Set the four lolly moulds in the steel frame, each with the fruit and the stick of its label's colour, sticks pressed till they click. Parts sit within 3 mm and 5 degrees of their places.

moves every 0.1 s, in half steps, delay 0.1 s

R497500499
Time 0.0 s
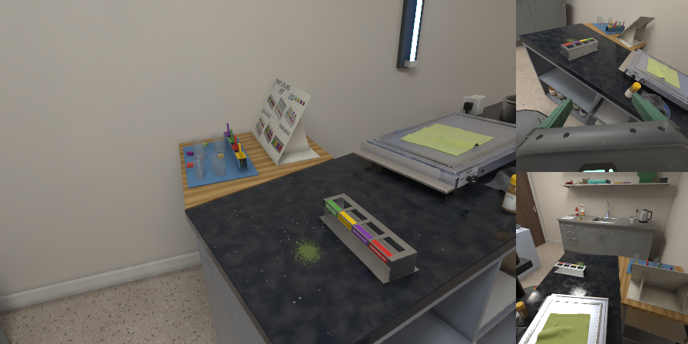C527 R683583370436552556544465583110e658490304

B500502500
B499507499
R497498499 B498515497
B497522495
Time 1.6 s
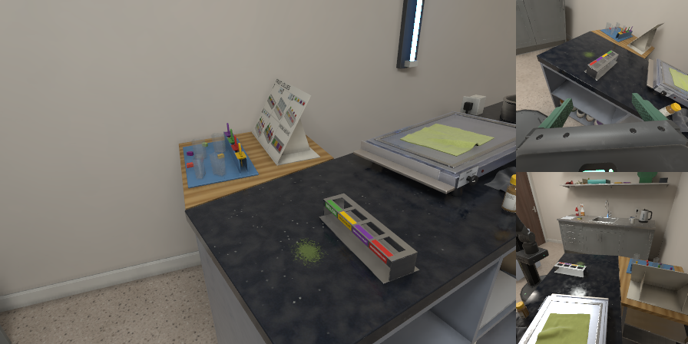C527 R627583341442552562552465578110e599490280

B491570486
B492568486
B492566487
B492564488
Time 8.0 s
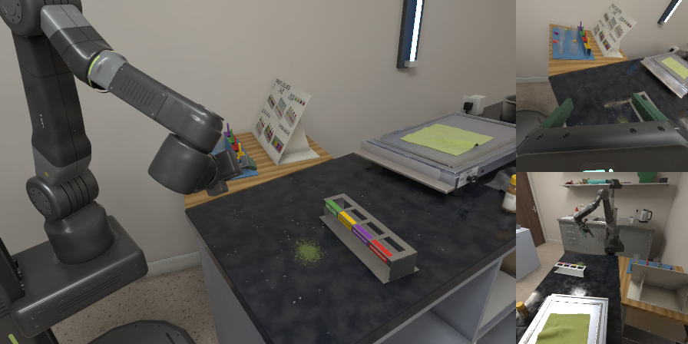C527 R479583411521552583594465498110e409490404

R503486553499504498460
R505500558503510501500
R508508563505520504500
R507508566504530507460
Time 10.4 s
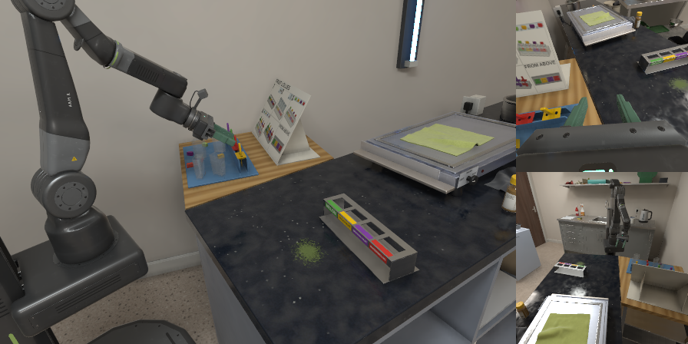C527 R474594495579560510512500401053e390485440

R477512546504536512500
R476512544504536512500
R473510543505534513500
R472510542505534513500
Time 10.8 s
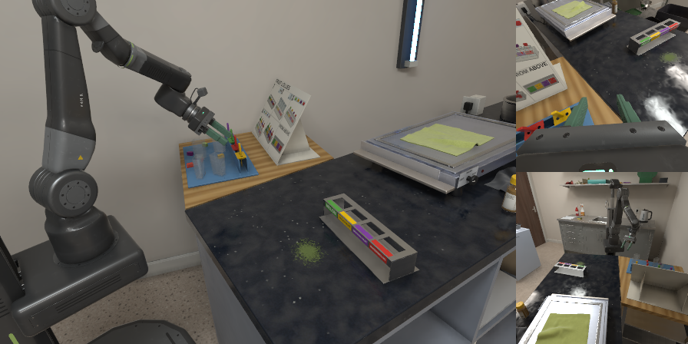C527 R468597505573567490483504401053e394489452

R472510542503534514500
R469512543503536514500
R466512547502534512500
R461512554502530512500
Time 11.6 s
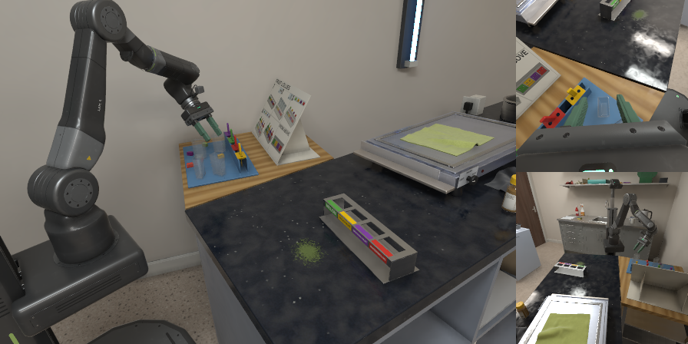C527 R453602527552578465444500417053e400499474

R490502514
R496500502
hold
hold
hold
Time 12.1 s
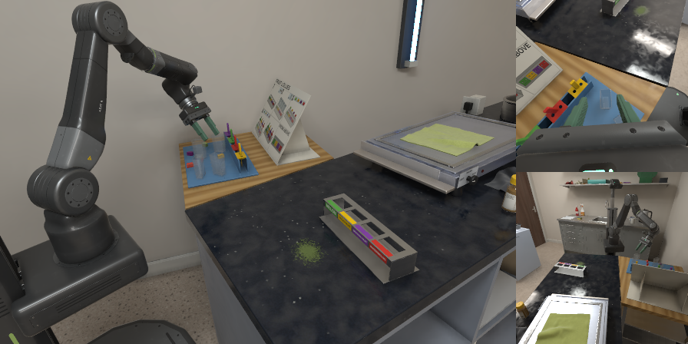C527 R451603530551579466445500416053e400501477

hold
R500496496
hold
R500498496
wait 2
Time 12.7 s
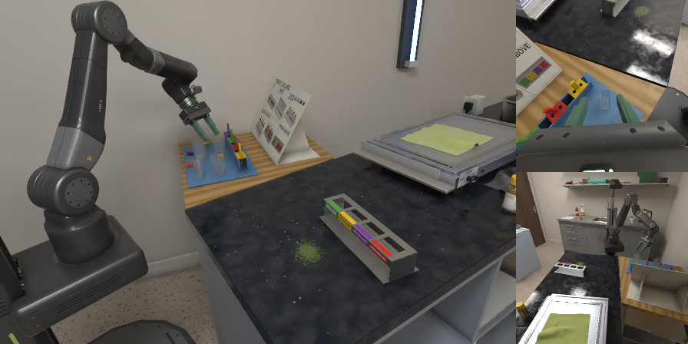C527 R451603530551579466445500416053e400501477

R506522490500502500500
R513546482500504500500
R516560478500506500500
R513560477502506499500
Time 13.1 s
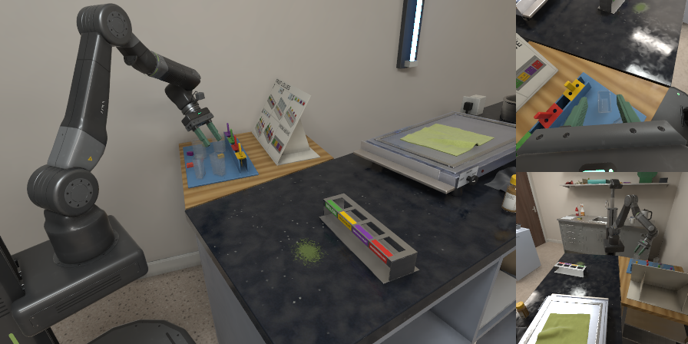C527 R453609528551579465444500417053e402502479

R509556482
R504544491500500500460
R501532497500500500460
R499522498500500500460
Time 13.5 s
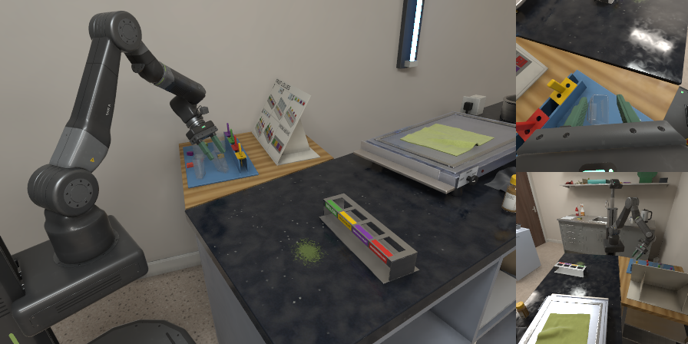C527 R455621525550579464442500419053e406507483

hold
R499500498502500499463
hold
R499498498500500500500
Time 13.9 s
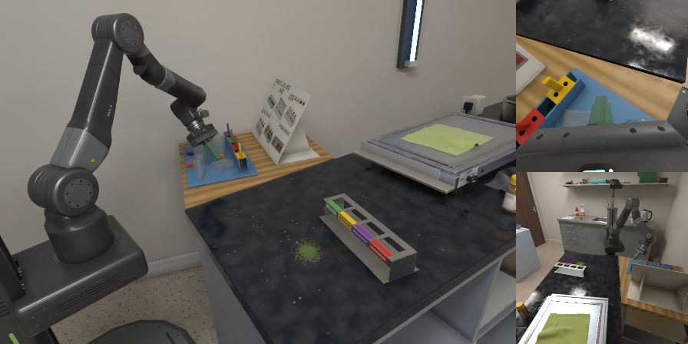C527 R455623525551579464442500419000e406508485

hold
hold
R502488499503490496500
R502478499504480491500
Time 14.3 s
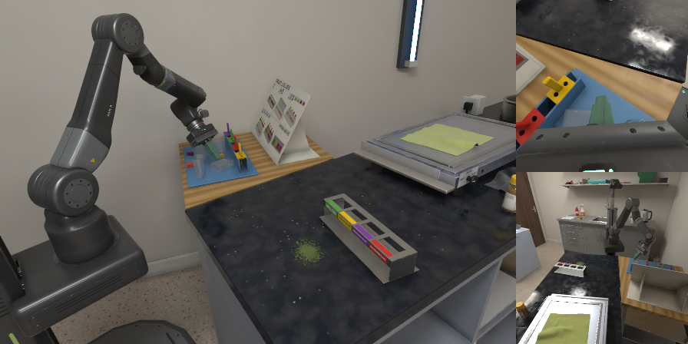C527 R455623525551578465443500418000e406508485

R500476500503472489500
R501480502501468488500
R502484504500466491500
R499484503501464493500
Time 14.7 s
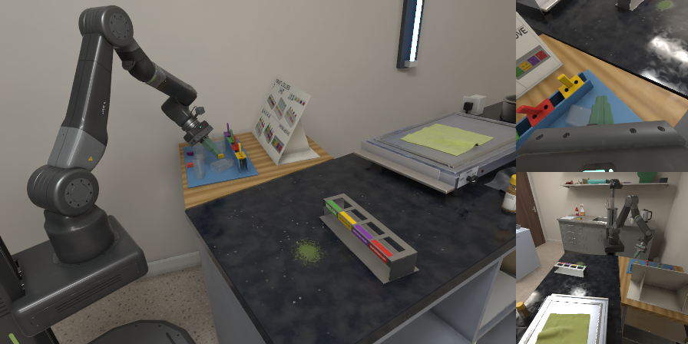C527 R455619526563574479462506408000e402503480

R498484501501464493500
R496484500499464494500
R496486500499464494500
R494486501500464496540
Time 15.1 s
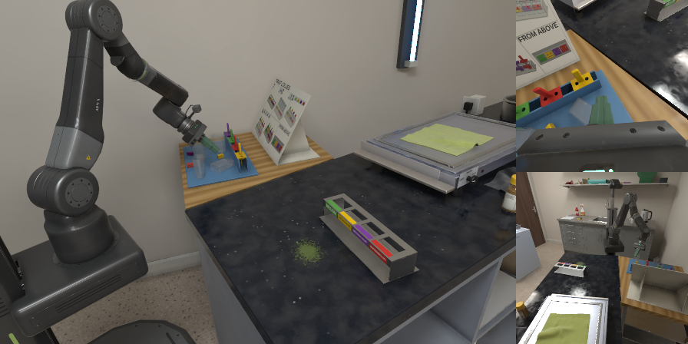C527 R455615527570571497490506401000e398499475

R493486499498464496540
R492488497498464496540
R489490497498464496540
R487492498496464497540
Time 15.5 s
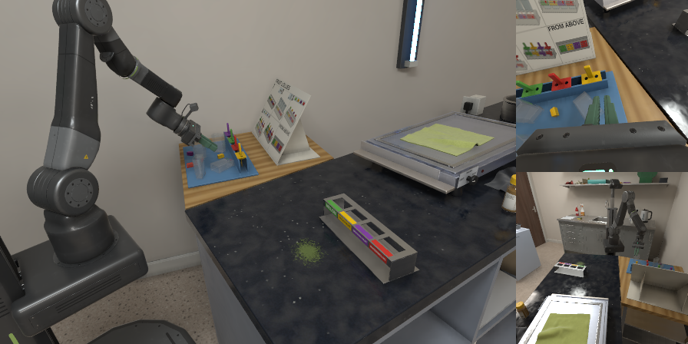C527 R453613527570569516518505402018e395495468

R487492498496464497525
R487492496499464498500
R485494497499464498500
R485496497499464498500
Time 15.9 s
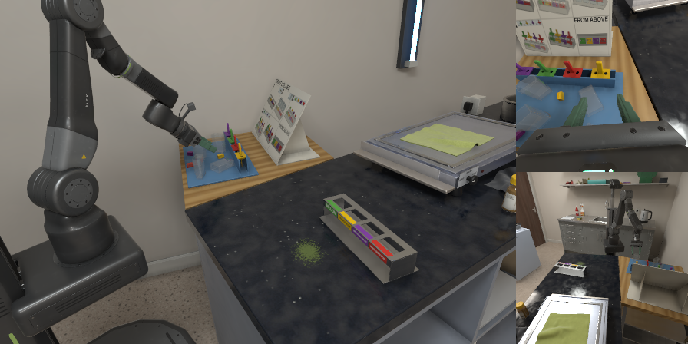C527 R450612527565568534544503410054e393492461

R485498497499464498500
R485496497500464500500
R484496495501464502500
R484498495502464504500
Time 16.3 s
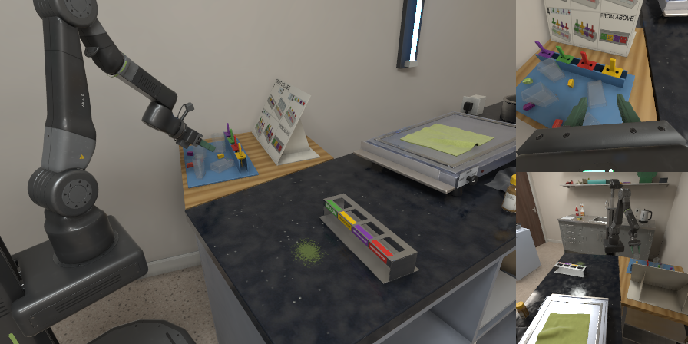C527 R447611526553568550567502426054e393489456

R483498498505466504500
R483498498505466504500
R482498496500464504500
R481498494497464506500
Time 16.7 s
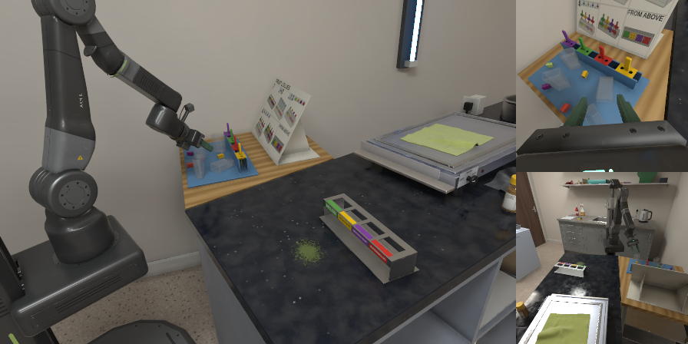C527 R443611526536568564584505447054e394488451

R481498494493466504500
R484500490489466501500
R484500490487468500500
R484500490486470498500
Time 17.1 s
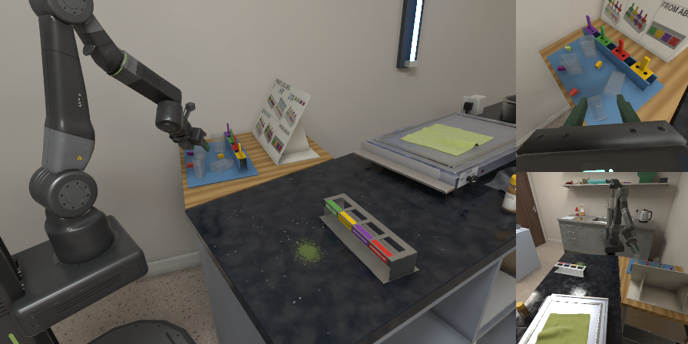C527 R439611524516573566596505471054e394488450

R486500490487474496500
R487500489489478497500
R486498491492484497500
R486498491495490498500
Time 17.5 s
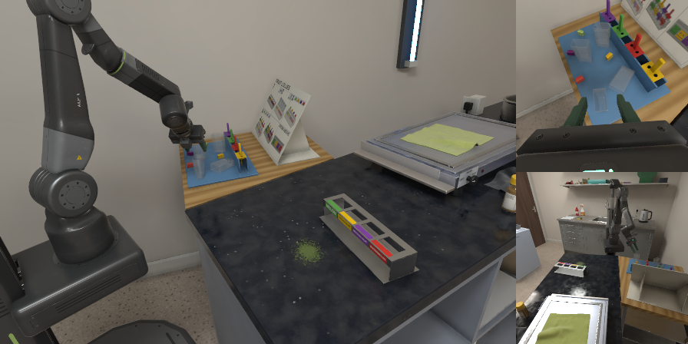C527 R436611522506579561599501489054e393488449

hold
hold
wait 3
R498500501
hold
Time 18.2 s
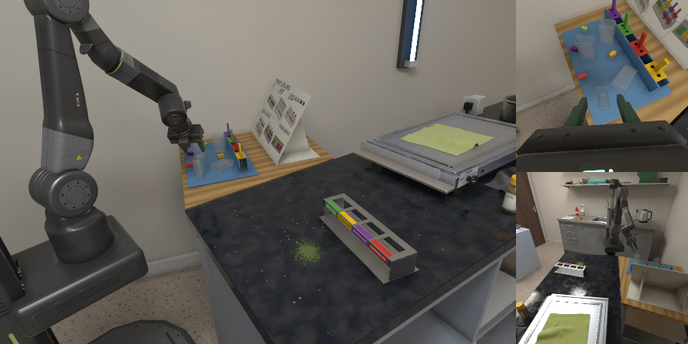C527 R435611521505580560600500492054e392487449

hold
R499498498
hold
R498502501
R502520512
R506536524499502498500
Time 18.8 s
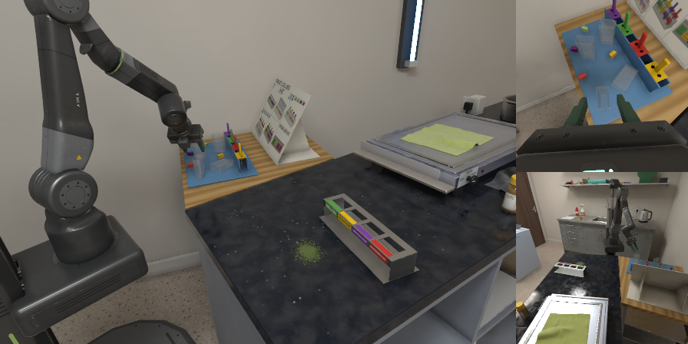C527 R435611522505580560600500492054e392487449

R506544524
R502542512
R501534502
R499522498
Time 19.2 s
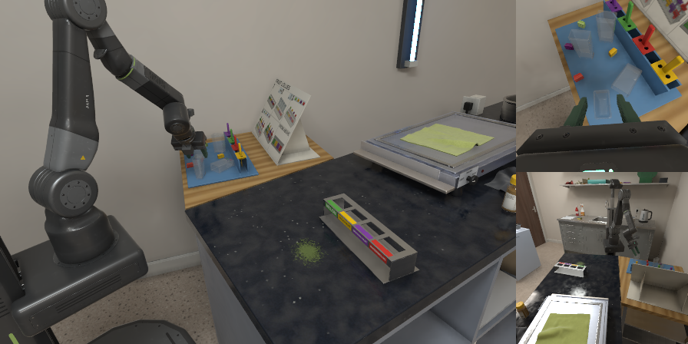C527 R436620526506580559600500491054e398491458

R499510498
hold
hold
R499498498500500500460
R499498498500500500460
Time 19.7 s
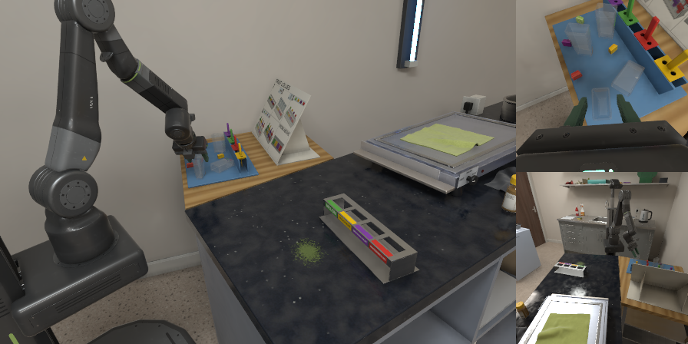C527 R436623526506580560600500491054e400493461

R499498498500500500460
R499498498500500500460
R499500498500500500490
R499500498500500500490
